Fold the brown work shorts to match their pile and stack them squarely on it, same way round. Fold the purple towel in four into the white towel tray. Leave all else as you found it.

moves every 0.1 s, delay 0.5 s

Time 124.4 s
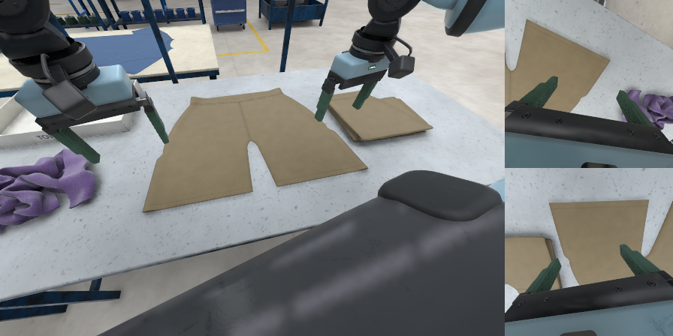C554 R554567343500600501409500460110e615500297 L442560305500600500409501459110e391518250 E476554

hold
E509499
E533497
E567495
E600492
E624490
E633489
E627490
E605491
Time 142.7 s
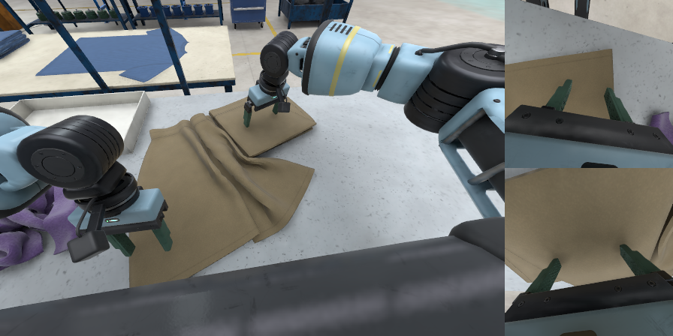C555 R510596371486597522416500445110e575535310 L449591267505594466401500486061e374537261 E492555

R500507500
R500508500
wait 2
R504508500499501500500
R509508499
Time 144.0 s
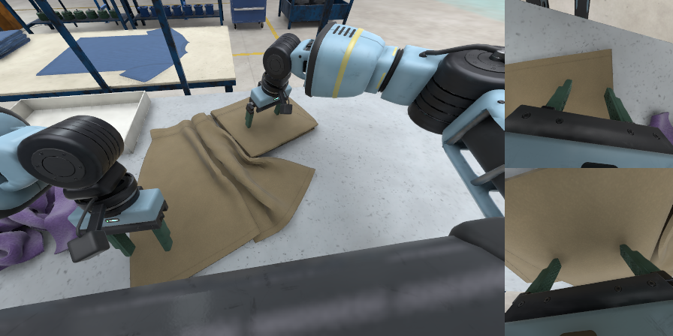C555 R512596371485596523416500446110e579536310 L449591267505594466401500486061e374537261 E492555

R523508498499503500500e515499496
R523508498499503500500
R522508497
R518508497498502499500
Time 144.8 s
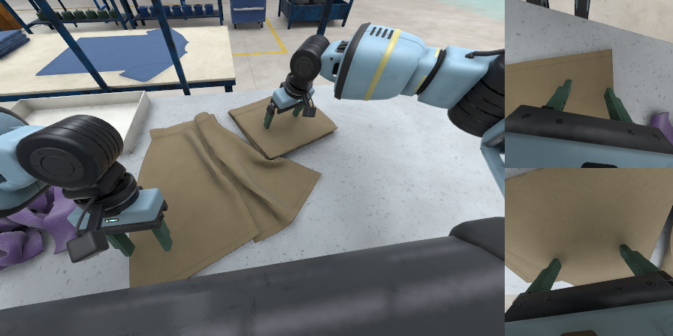C555 R528596368486596524413500451110e593534306 L449591267505594466401500486061e374537261 E492555

hold
hold
hold
hold
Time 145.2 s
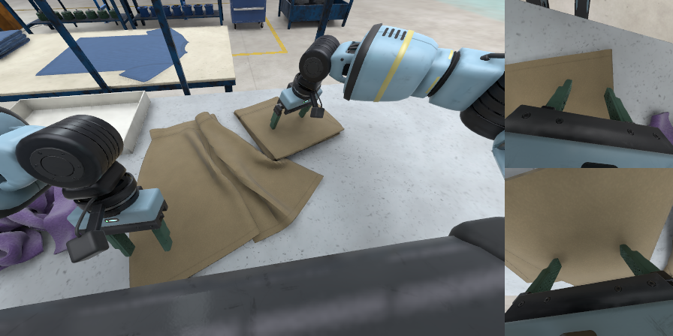C555 R532596368487596524412500452110e596535305 L449591267505594466401500486061e374537261 E492555

R509508501499502500500
R516508501
R523508503499503499500
R526508503498503499500
R528508504498503499500
R528508504499504500500
R528508504499504500500e513500493
R528508503
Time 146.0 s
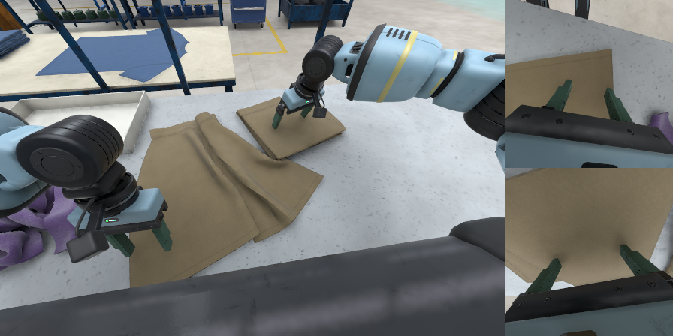C555 R535596368487596524412500453110e598535304 L449591267505594466401500486061e374537261 E492555

R528508503499503500500
R528508502499504500500
R528508502498504499500
R527509502498503499500
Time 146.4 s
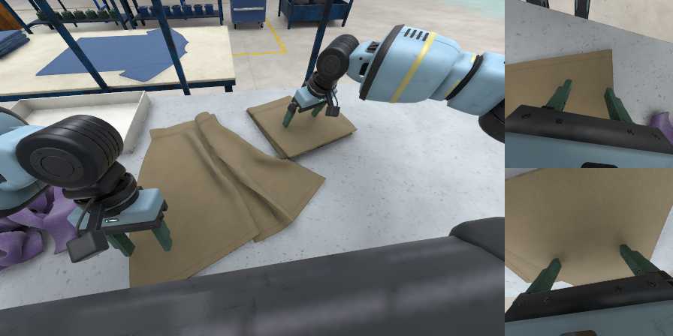C555 R544596369488596524410500456110e603535301 L449591267505594466401500486061e374537261 E492555

R528509503499503500500
R528508502499503500500
R529509502498504500500
R528509501498504500500
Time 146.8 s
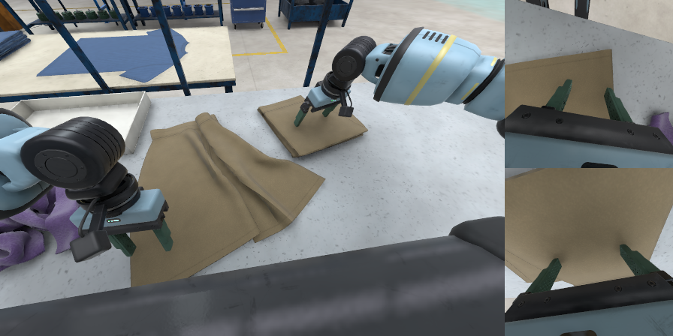C555 R555597370489596525409500459110e609536298 L449592267505594466401500486061e374538261 E492555

R528509500e510501493
R528508499499503500500e510500493
R530508498499504500500
R530508497
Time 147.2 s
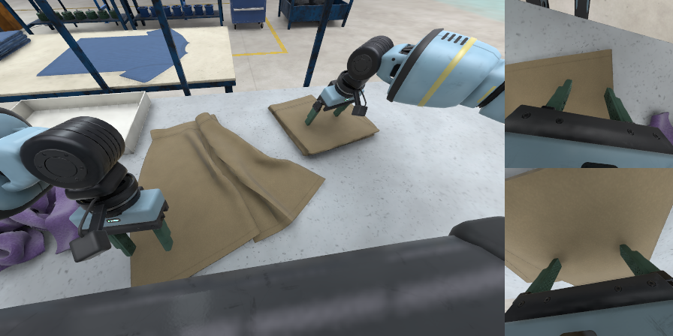C555 R564597371489596525407500462110e613537295 L449591267505594466401500486061e374538261 E492555

R529509496498503500500
R529509495498504499500
R529509495
R530509494498503500500
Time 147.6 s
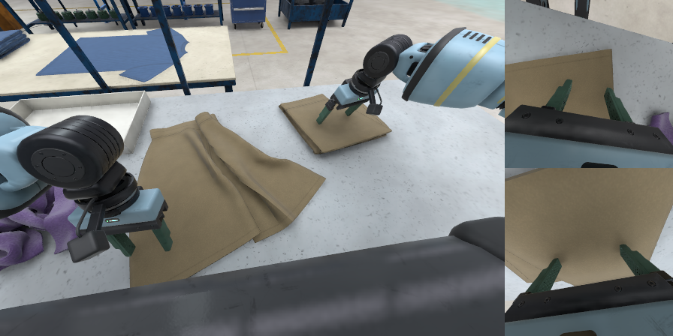C555 R574596371490596525406500465109e618536292 L449591267505594466401500486061e374537261 E492555

R530509493499503500500
R529509492499504500500
R528509491
R527509491498503499500e509500490
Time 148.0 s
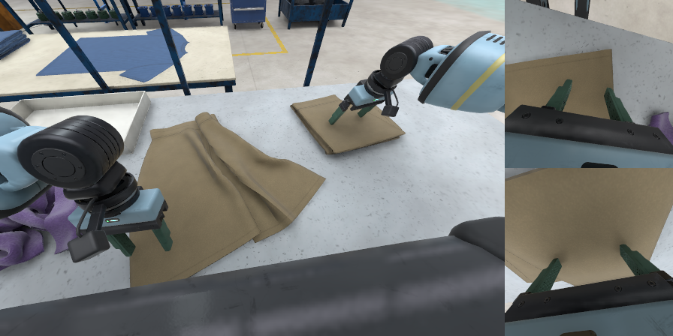C555 R585597370491596526405500469109e622537288 L449591267505594466401500486061e374538261 E492555

R526509491498503499500e509500489
R526508490498503500500e509501489
R524508489498503500500
R523508488498504500500
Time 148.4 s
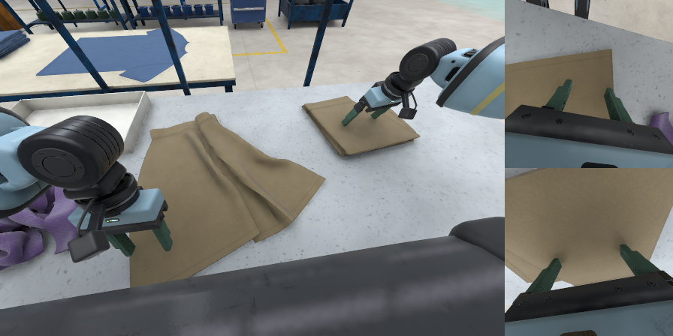C555 R595597367492596526404500472109e627538283 L449591267505594466401500486061e374538261 E492555

R523508487
R522508486499503500500
R522508485499503500500
R522508483498503499500
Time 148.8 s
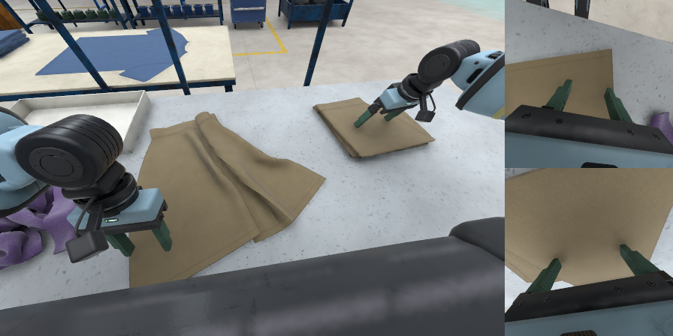C555 R605596364493596526403500475109e631537277 L449590267505594466401500486061e374537261 E492555

R521508481498503499500
R520508480
R520508479498503499500
R520508478
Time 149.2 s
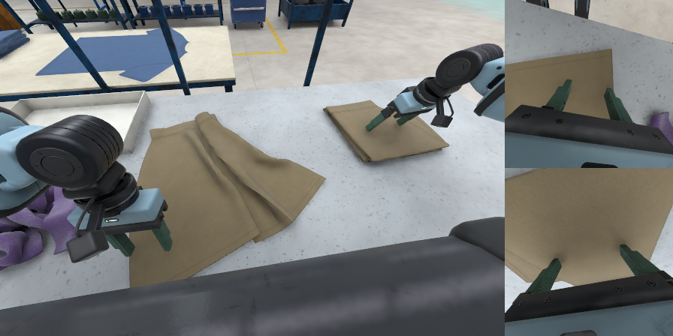C555 R612596359494596527402500478109e635537271 L449591267505594466401500486061e374537261 E492555

R520508476498503499500
R519508476
R515508480498502499500
R511508486
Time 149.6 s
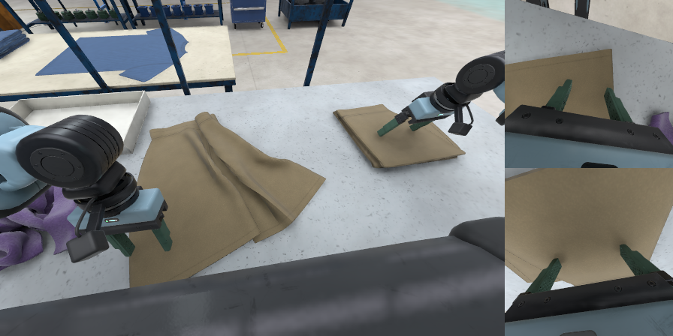C555 R620596352494596527402500481110e640538264 L449591267505594466401500486061e374537261 E492555

R507508491
hold
hold
hold
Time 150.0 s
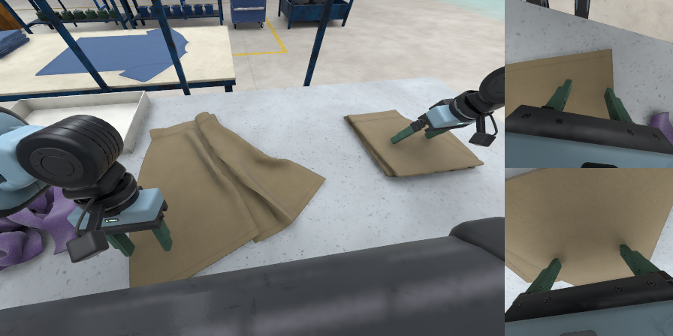C555 R626596344495596527401499485110e643539255 L449591267505594466401500486061e374537261 E492555

R505508494
R508508491499501499500
R510508490
R510508490498501499500
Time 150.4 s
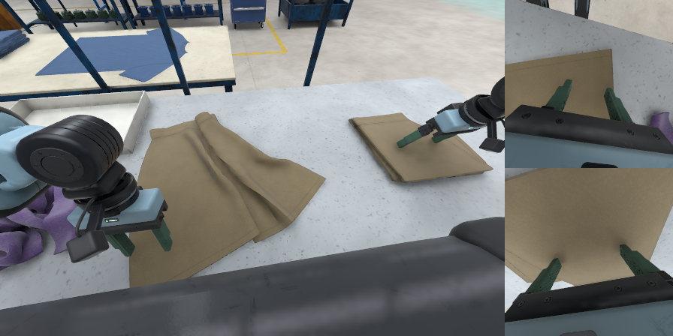C555 R628596340495596527401499485110e645540251 L449591267505594466401500486061e374537261 E492555

hold
hold
hold
R503497496
R503485496
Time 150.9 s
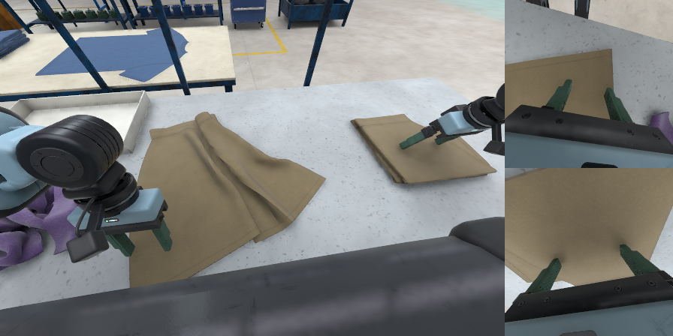C555 R630596338495596527401499486110e645540249 L449591267505594466401500486061e374537261 E492555

R500475500
R496473501500499500493
R491478502501499500500
R485484503502499500491
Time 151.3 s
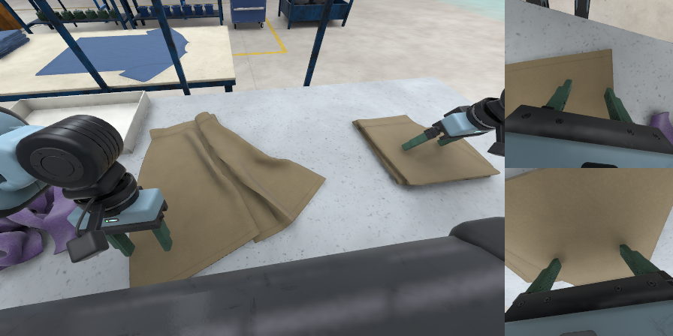C555 R631596337496596527401499486110e645540248 L449591267505594466401500486061e374537261 E492555

R477488504502499500500
R470489505501498500495
R464490507501498500500
R460492507502499500494e494494517
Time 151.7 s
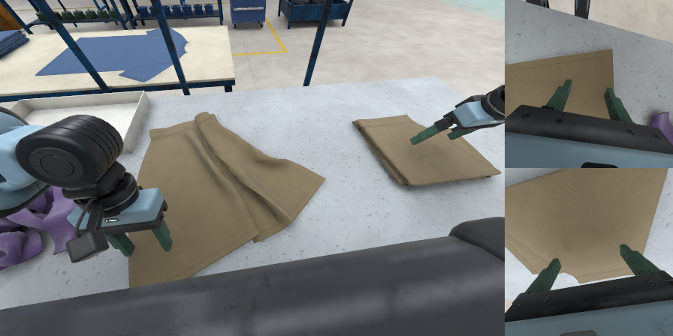C555 R630588337496597526401499486106e645539248 L449591267505594466401500486061e374537261 E492555

R456493507502499500500e493492519 Le499498500
R453493508502499501495e491492523
R451494509501499501500e488493527
R451495509501498501494e486492528
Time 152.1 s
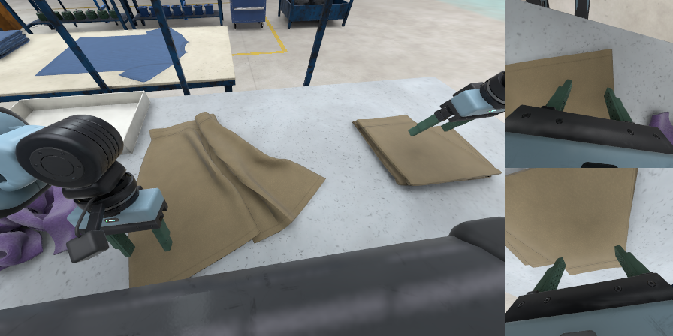C555 R621582339495596528401500484092e644538251 L449591267505594466401500486061e374537261 E492555

R450497508502498501500e484491528
R451498508502499501495e484493527
R454498508502499500500
R457499508502498500495
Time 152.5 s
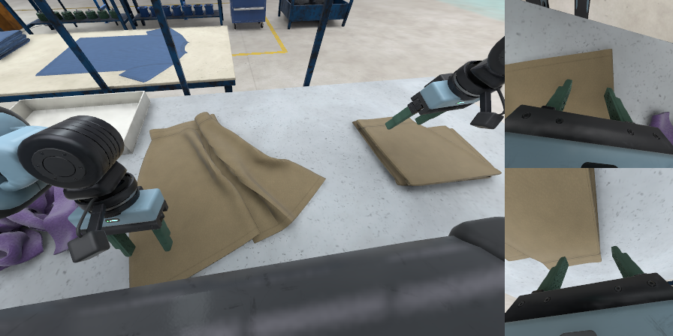C555 R602578342494595530402500482081e641536260 L449591267505594466401500486061e374537261 E492555

R459500508
R461500508501499501495
R461500508501498501500e477493523
R461500507501498501495
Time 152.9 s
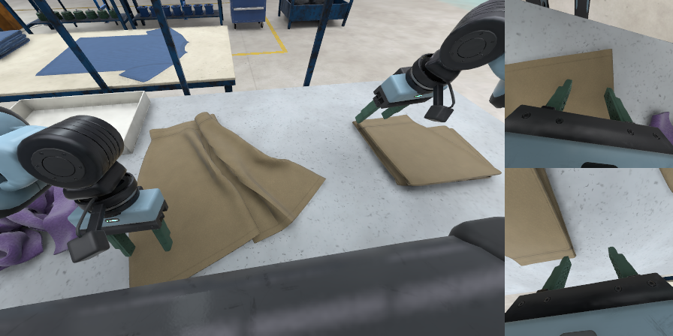C555 R580577346493594532402499480070e634532272 L449591267505594466401500486061e374537261 E492555

R460500508502498501500
R460501508502498501495
R460501508
R460500508501499500495
